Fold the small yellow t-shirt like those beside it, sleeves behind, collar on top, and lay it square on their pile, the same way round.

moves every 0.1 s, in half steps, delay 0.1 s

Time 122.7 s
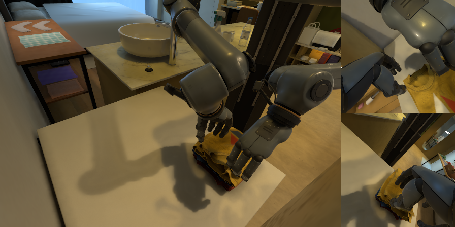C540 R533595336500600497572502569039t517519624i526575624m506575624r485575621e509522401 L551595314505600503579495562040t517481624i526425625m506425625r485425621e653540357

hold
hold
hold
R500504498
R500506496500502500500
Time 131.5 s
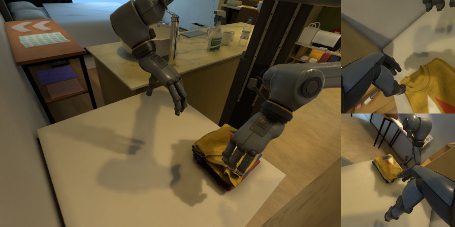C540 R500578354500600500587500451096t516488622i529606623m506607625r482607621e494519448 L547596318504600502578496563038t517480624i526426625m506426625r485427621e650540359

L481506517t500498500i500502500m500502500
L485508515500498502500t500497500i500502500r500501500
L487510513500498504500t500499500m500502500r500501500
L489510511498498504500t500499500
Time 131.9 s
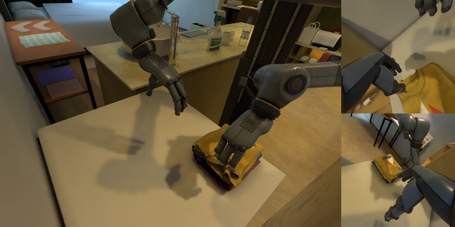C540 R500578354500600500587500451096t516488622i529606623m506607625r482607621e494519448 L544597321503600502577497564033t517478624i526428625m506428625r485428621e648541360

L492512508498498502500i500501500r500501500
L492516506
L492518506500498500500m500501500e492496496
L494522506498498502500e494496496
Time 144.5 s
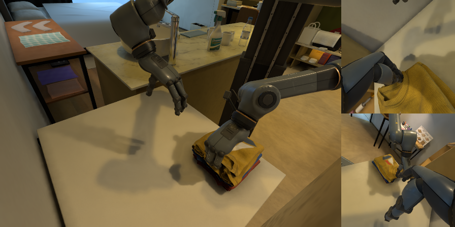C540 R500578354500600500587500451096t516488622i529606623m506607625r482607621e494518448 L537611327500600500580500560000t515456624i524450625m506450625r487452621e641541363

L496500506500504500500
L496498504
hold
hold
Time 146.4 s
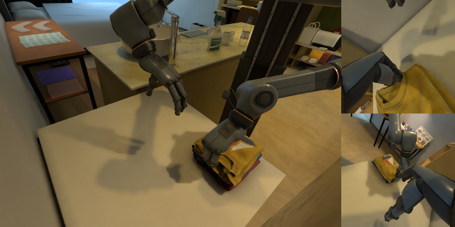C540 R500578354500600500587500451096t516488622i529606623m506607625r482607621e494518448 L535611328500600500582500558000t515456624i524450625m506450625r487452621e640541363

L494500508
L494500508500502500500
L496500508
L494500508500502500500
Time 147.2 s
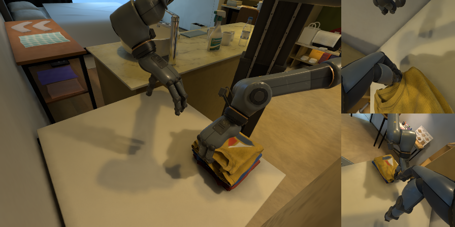C540 R500578354500600500587500451096t516488622i529606623m506607625r482607621e494518448 L532611331500600500583500555000t515456624i524450625m506450625r487452621e638541363

hold
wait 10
L500498500
L500496498
L500496498
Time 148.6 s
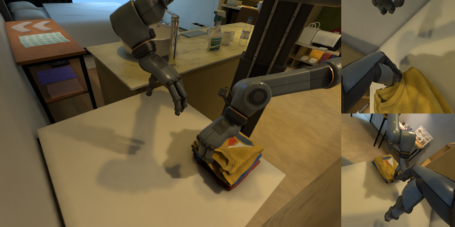C540 R500578354500600500587500451096t516488622i529606623m506607625r482607621e494518448 L532611332500600500583500555000t515456624i524450625m506450625r487452621e638541363

L500494496
L500492496
L502490496
L502486496
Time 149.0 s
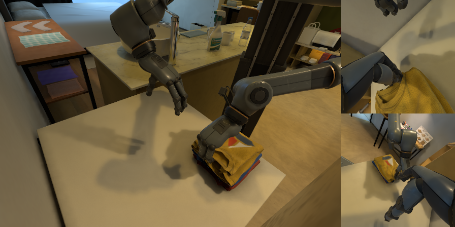C540 R500578354500600500587500451096t516488622i529606623m506607625r482607621e494518448 L532609331500600500583500555000t515456624i524450625m506450625r487452621e639541363

L502482496
L504478494
L506474494
L506470494
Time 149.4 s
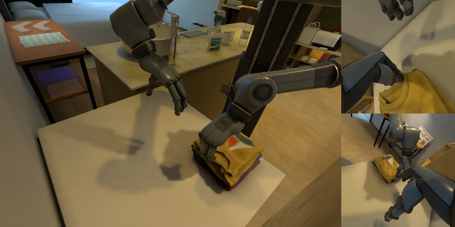C540 R500578354500600500587500451096t516488622i529606623m506607625r482607621e494518448 L533606330500600500583500555000t515456624i524450625m506450625r487452621e640541362

L506466494500498500500
L508464494
L512466495500498500500t506470486i499518491m500509495
L514466493t505480491i499511495m500504497r500496501e517496487
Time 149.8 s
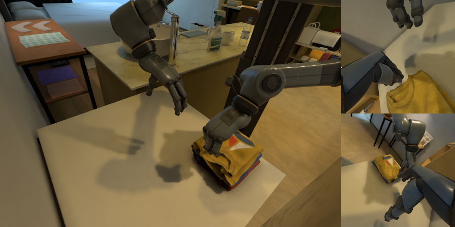C540 R500578354500600500587500451096t516488622i529606623m506607625r482607621e494518448 L534599329500600500583500556000t515456624i524450625m506450625r487452621e643541361

L515466491500498500500t502492496i500505498m500502499r500498500
L519466491t501508499i501492501m500493501r499493500
L523466491t500505499i500497500m500498500r500498500
L525466489500498500500t500509500i501493500m500492501r499493500
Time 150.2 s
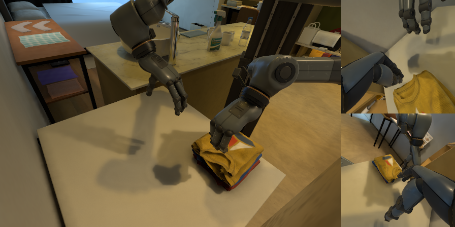C540 R500578354500600500587500451096t516488622i529606623m506607625r482607621e494518448 L538591327500600500582500557000t515457623i524448625m506448625r487449621e647540359

L527466492t500504501i500497500m500497500r500497500
L527466492500498498500t501508501i501493500m500493500r499492500
L527468490t501503500i500497500m500498499r500497500
L527468492500498500500t501507500i501493500m500493500r499492500
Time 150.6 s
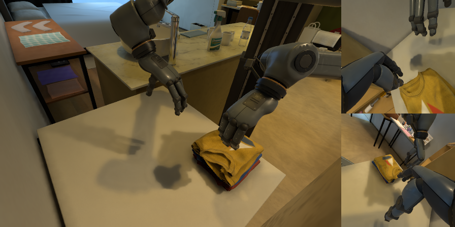C540 R500578354500600500587500451096t516488622i529606623m506607625r482607621e494518448 L543584325500600500581500558007t516465624i525441625m506441625r486443621e652540357

L527470492t500501500i500499500m500498500r500498500
L527472492500498500500t500505500i500495499m500494499r499494500
L526474494t500501500i500499499m500499499r500498500
L524474493500498500500t500507500i501493500m500494500r499493500
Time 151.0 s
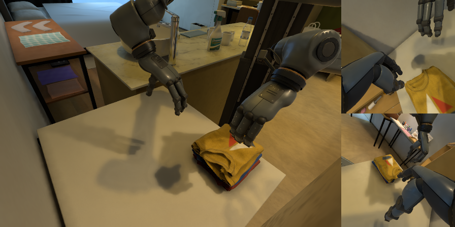C540 R500578354500600500587500451096t516488622i529606623m506607625r482607621e494518448 L549578323500600500581500559017t516470624i525437625m506436625r486437621e657539357

L524474493t500502500i500498500m500498500r500498500
L526474494t500507500i501493500m500493500r499493500
L526474494502498498500t500502500i500499500m500498500r500498500
L526476494t500507500i501494500m500494500r499494500
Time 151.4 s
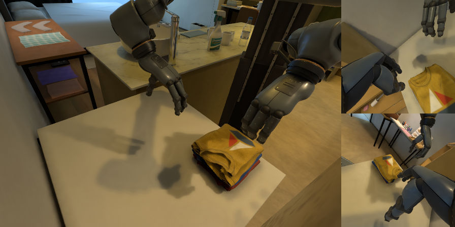C540 R500578354500600500587500451096t516488622i529606623m506607625r482607621e494518448 L555572322500600500580501560027t516475624i525431625m506431624r485431621e662538356

L526478496500498500500t500502500i500498500m500499500r500499500e524492493
L526480496t501507500i501493500m500493500r499494500
L524482495t501502500i500498500m500498500r500498500
L520484497t500507500i501494500m500493500r499493500
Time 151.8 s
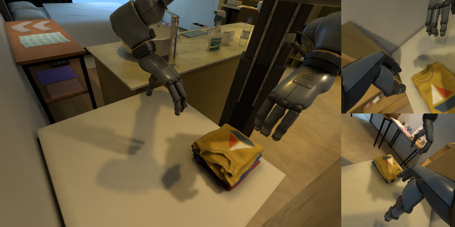C540 R500578354500600500587500451096t516488622i529606623m506607625r482607621e494519448 L560567320500600500579500561037t516480624i526426625m506426625r485426621e667537355

L516486497500498500500t500502500i500499500m500499500r500498500
L514490497t500507500i501494500m500494500r499494500
L512492499t500502500i500498500m500499500r500499500
L510494499t500507500i501493500m500493500r499494500
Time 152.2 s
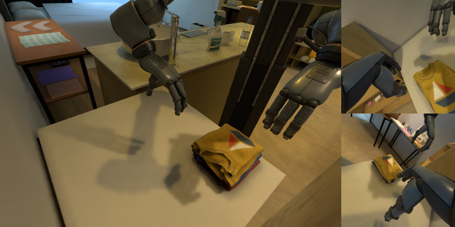C540 R500578354500600500587500451096t516488622i529606623m506607625r482607621e494518448 L565564320500600500578500562050t517487624i527420625m506420625r484420621e670536356

L508494498t500510500i501490500m500489500r499490500
Lt500515500i501485500m500485500r499485500
Lt500514500i502484500m500483500r498483500
Lt500516498i501485499m500484500r499486500
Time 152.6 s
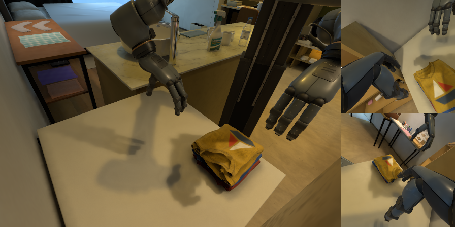C540 R501578354500600500587500451096t516488622i529606623m506607625r482607621e494518448 L566563319500600500579500562076t517499624i528407625m506407625r483407621e671536356

Lt500511498
Li500496499r499494500
hold
hold
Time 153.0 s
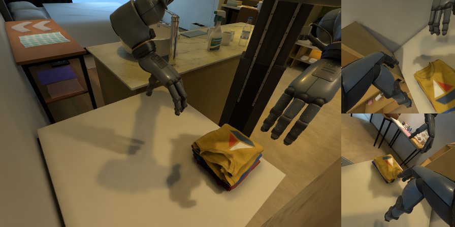C540 R500578354500600500587500451096t516488622i529606623m506607625r482607621e494518448 L566563319500600500579500562096t517512622i529394624m506394625r482395621e671536356

hold
hold
hold
hold
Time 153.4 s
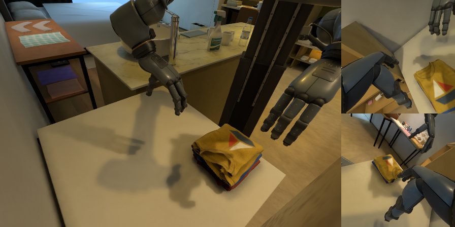C540 R500578354500600500587500451096t516488622i529606623m506607625r482607621e494518448 L566563319500600500579500562096t516513622i529394624m506393625r482393621e671536356

hold
hold
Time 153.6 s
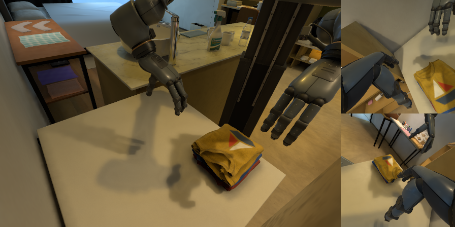C540 R500578354500600500587500451096t516488622i529606623m506607625r482607621e494518448 L566563319500600500579500562096t516513622i529394624m506393625r482393621e671536356

hold
hold
hold
hold
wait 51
done
